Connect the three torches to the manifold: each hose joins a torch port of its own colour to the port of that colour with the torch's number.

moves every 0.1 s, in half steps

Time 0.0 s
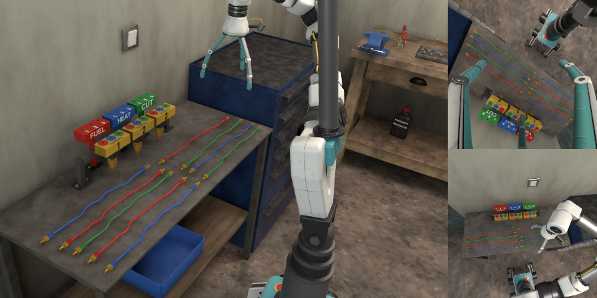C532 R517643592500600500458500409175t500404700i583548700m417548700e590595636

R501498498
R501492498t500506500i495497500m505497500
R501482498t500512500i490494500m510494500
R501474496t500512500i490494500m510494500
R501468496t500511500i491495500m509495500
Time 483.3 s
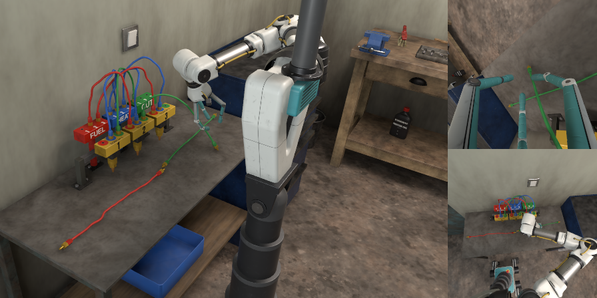C532 R504698615533590527406533504047t500470700i526515699m474515699e565609619

R499496566411410488500
R503524557417414495500
R507556531438434500500
R512578507464460502500
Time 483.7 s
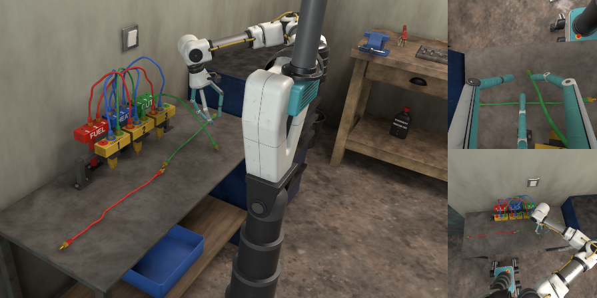C532 R504701622533595499419527448047t500470700i526515699m474515699e569607619

R512582491
R511570487
R507546488
hold
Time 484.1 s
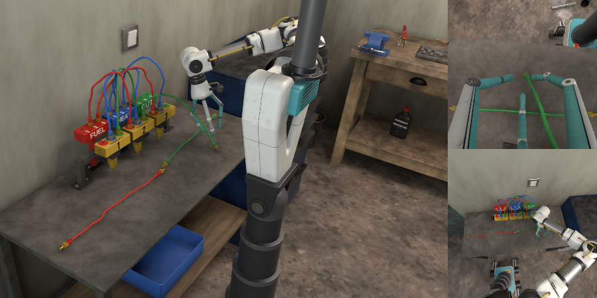C532 R506713621532595494423523440047t500470700i526515699m474515699e568611618

hold
hold
hold
hold
R506516490505498503500e508496500
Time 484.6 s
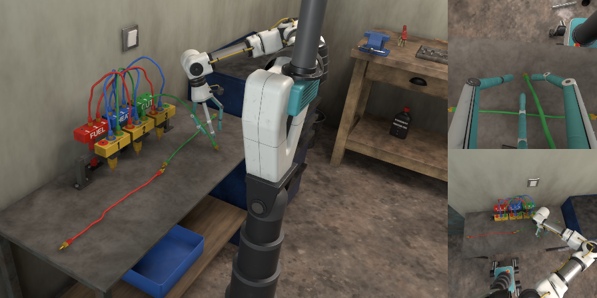C532 R506714621532595495423523440047t500470700i526515699m474515699e568612618

R510534483507498504500
R513548478510498506500
R511552479510498506500
R510546483
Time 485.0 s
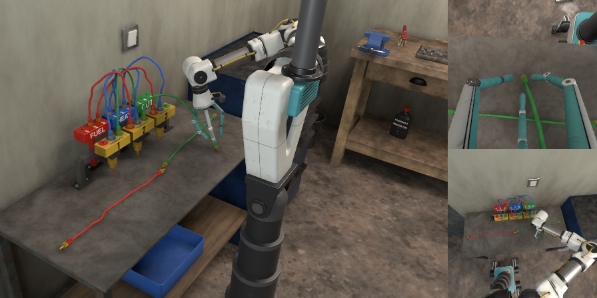C532 R507721619530595499423523440047t500470700i526515699m474515699e569613618

R506534488
R504520493502500501500
hold
hold
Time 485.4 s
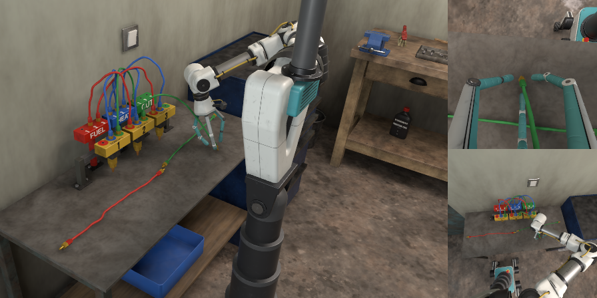C532 R508725618529596501423524441047t500470700i526515699m474515699e569614618

hold
hold
Rt500506500i496498500m504497500
R500498498t500511500i491495500m509495500
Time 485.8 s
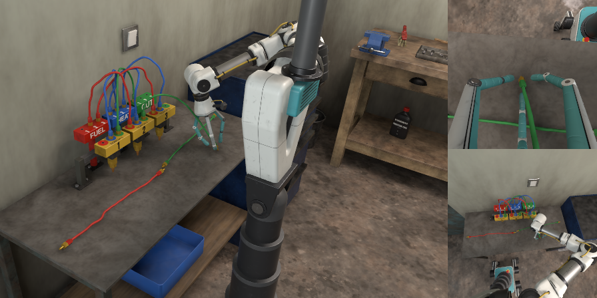C532 R508726618529596501423524441041t500474700i524514699m476514699e570614618

Rt500512500i490495500m510494500
Rt500512500i490495500m510494500
R501496498t500505500i490495500m510494500
R501494496t500505500i496498500m504498500
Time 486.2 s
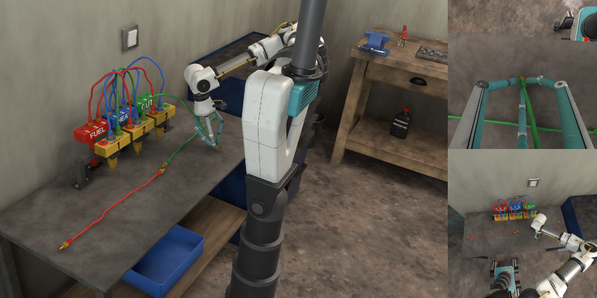C532 R508726618529596501423524441013t500487700i511507699m489506699e569614618

Rt500504500i496497500m504498500
Rt500505498i495497498m505497498
Rt500511495i484490493m515491493
Rt500518492i476485488m523486489
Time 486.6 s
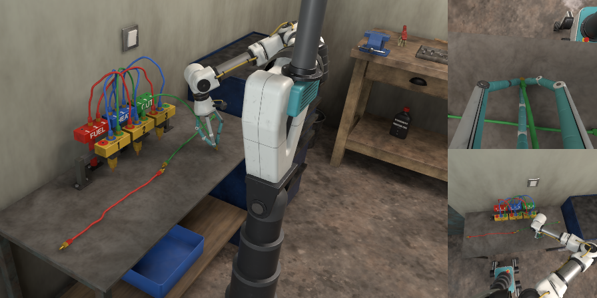C532 R508725618529596501423524441009t500490699i510506699m491505698e570614618

Rt500519492i475485487m524486488
Ri475485488m524487489
R500494498
R499480496499498502500
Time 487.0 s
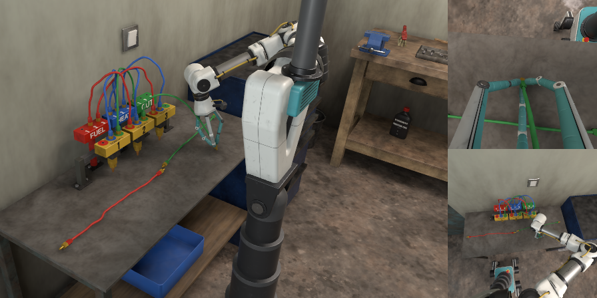C532 R508725618529596501423524441008t500490698i509506699m491505698e570614618

R497462495499494502500
R494434493497490505500
R489410490496486507500
R479384489494482510500
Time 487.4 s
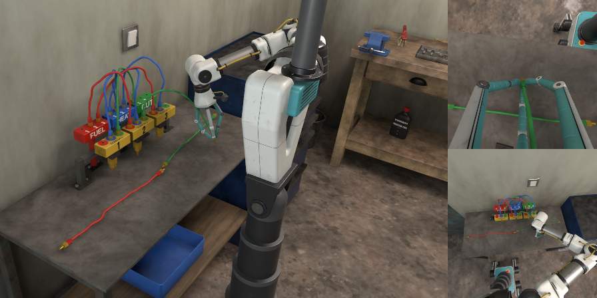C532 R507715617526597501426520436008t500490698i509506699m491505698e573612618

R470364486494476510500
R461352484496472511500
R453346484497468513500e508460500
R449344483499466513500e500458502
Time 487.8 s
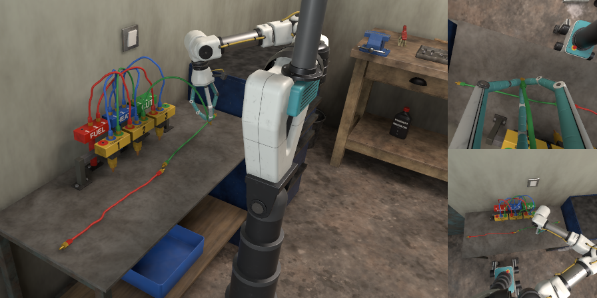C532 R500693615519598502435514425008t500490698i509506699m491505698e576606618

R445344484501466512500t500519493m525485488e488458503
R443346483503466512500t500521492i473484487m527484487e482462504
R441346483503466512500e474460502
R441346483505464511500i473483486e472458502
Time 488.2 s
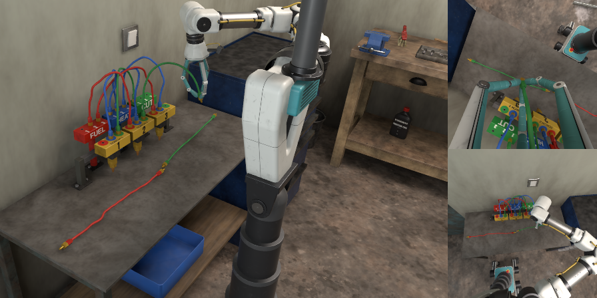C532 R490669613511599506449511414008t500491698i509507699m491505698e574599618

R439348484505464511500e459456501
R434350482507464511500e453454501
R428354484509464510500e444450499
R418360482512466509500
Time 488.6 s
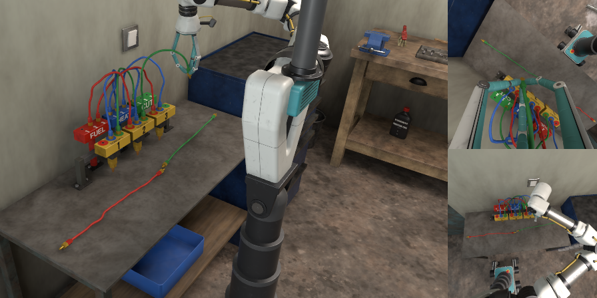C532 R479646612503599511467511406008t500491698i509506698m491505698e566592619

R406372485517466510500
R388398497519470510500
R375426517519474510500
R375454552514480509500
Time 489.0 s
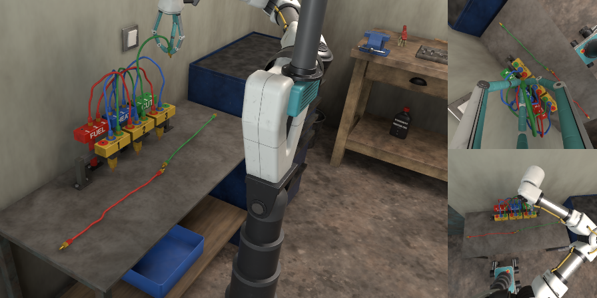C532 R461630613496598520481519404008t500491698i509506698m491505698e552585617

R385474586507482511500e432494489
R401492613498486511500e449504491
R417510628494488512500e459510493
R432546621486490511500
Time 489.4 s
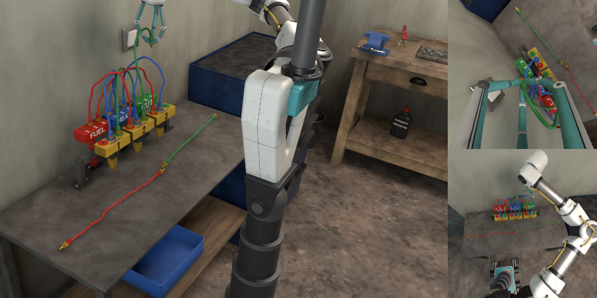C532 R444629630490598518488517402008t500491698i510506699m491505698e541584615

R446584603481492508500
R465620572475494506500
R483642543472496504500
R496654519472498504500e497566507
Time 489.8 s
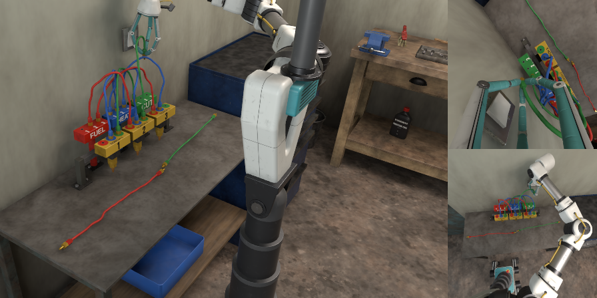C532 R438648641487599504491503400008t500491698i510506699m491505698e535591615

R501656504474498502500e501562504
R496646493478500501500
R488628482482500500500
R480600476488500501500
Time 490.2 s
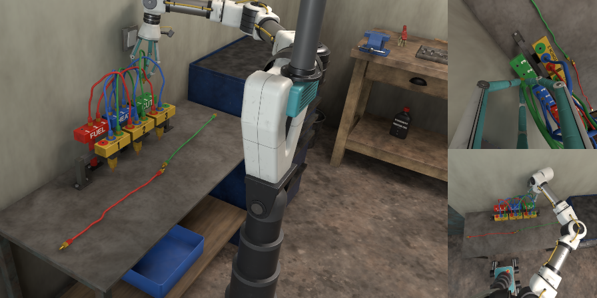C532 R437671640487599491492490401008t500490698i510506699m491505698e534600615

R477572472
R482542477
hold
Rt500521491i472485486
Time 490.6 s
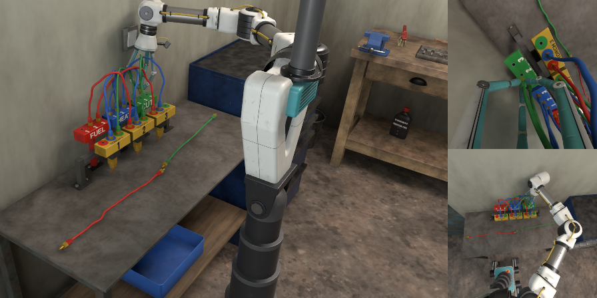C532 R434679637486599489492488401008t500490698i510506699m491505698e532605614

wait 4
R501496496
hold
hold
R501502498501500498500
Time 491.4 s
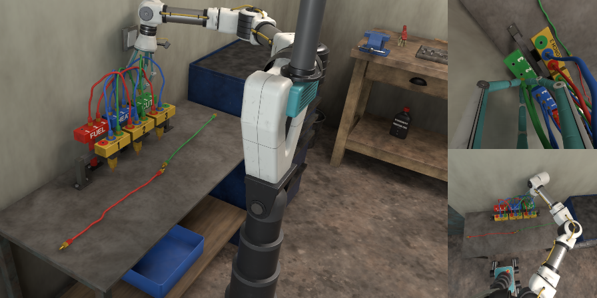C532 R434679636486599490492488401008t500491698i509507699m491505698e532605614

R502508500501500494500
R502514500
R501516498
R501516498
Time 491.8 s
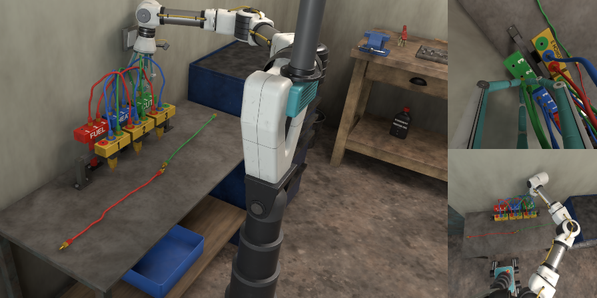C532 R434681637489599490492489401008t500491698i509507698m491505698e530606614

R503516497
R501518498
R501518496
R501514496
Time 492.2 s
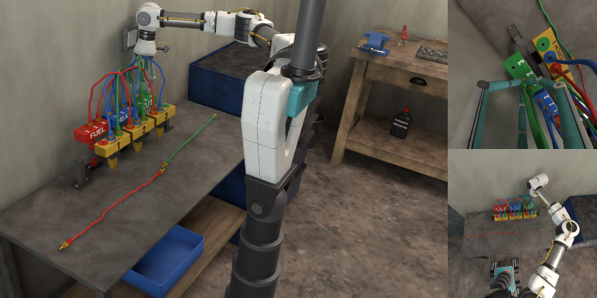C532 R434684637489599490492489401008t500491698i509507698m491505698e530607613

hold
hold
hold
R500508498507500494500t500519493i474484487m525483487
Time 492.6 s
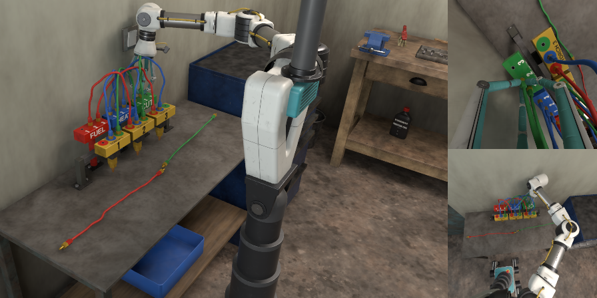C532 R434684637489599490492489401008t500491698i509507698m491506698e530607613

R499508496514500491500t500517493i475485488m524484488
R497508497520500487500t500517494i476485489m523485489
R497502495522500487500t500516494i477486490m522486490
Ri478486490
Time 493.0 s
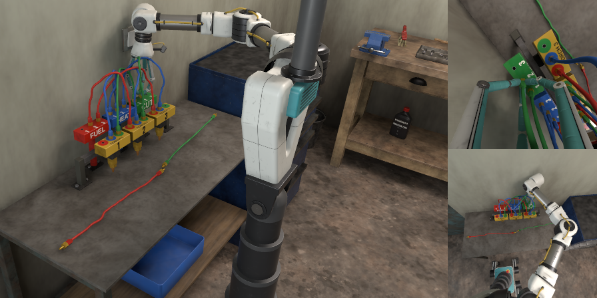C532 R434685637495600499492498400008t500490698i509507698m491505698e527607613

Rm521487490
R502504500505500497500t500516494i479487490
hold
Rm521488491
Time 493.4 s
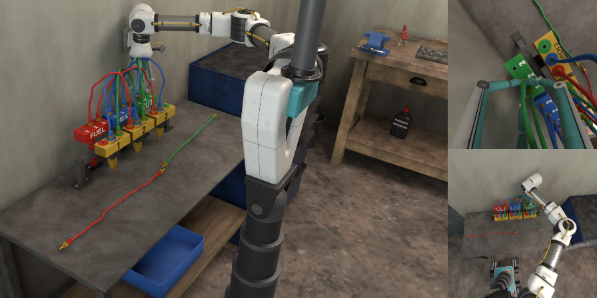C532 R434685637496600501492501400008t500490698i509507698m491505698e526607612

hold
Rt500519492i475484488m525485488
R502510500t500530486i463477478m537478478
R502516500t500532485i461476477m539477477
R502522500i461476476m540477476
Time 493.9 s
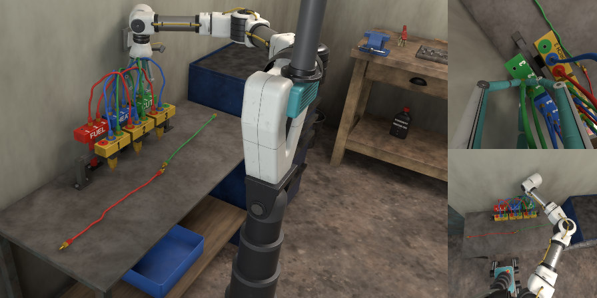C532 R434685637496600502492501400007t500491698i508507698m491505698e526607612

R502530501i461475477
R502534501e495510497
R501538504
hold
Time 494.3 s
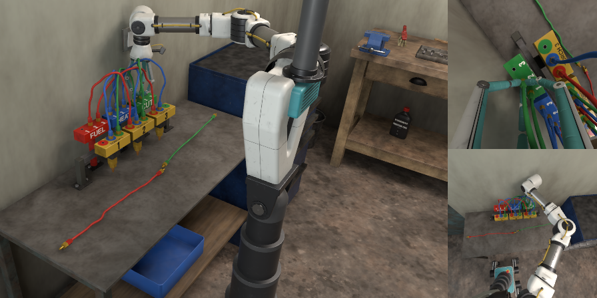C532 R434687637496600502492501400006t500491697i508506697m492505697e525607612

R501530504
R503522503
R502514501
R502506501
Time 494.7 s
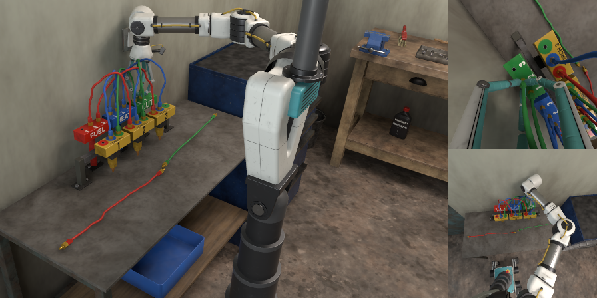C532 R434686637496600501492501400006t500491697i508506697m492505697e525607612

R502502501
R502500501
hold
hold
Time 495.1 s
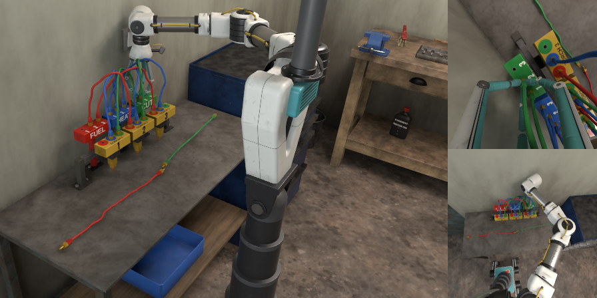C532 R434686637497600501492501400006t500492697i508506698m492506697e525607612

hold
R501496498
R501494496
R501492496
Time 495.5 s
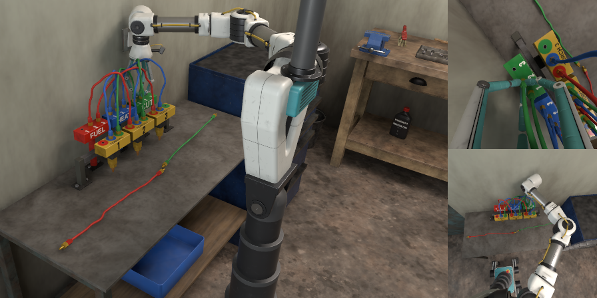C532 R434686637497600501492501400006t500491697i508506698m492505697e525607612

R501490496
Rt500524490i468480483m531481484
Rt500524489i468480482
Rt500528487i464478479m535479480
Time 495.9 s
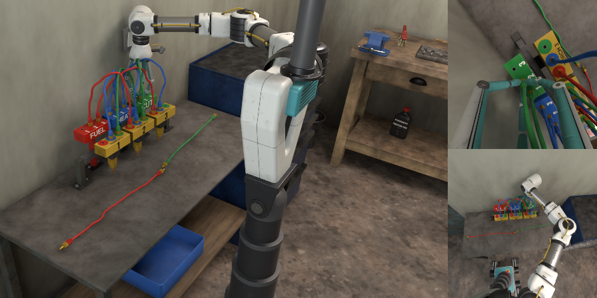C532 R434686637497600502492501400006t500491698i508506698m492506698e526606612

Rt500531485i461476475m539476476
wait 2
R499494496t500516494i479487490m521487491
Rt500500501i500500501m500500501
Rt500499500i501500500m499500500
R501492496t500499500i501501500m499500500
